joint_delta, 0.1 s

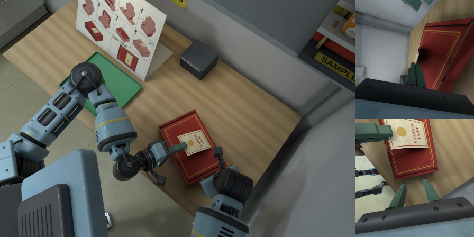R joints 139 -1 -103 47 123 -82 -51, 621 40 132, -2 26 -96, 99 12 1, 44. L joints 125 42 -97 131 20 -94 7, 569 172 123, 93 12 -35, -35 -4 -94, 0. Torso joints 343. Base. Camera 450 -45 1003, 15 34 -93, 94 -34 3

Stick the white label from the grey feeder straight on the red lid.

L479498487505472495513501 B500500500
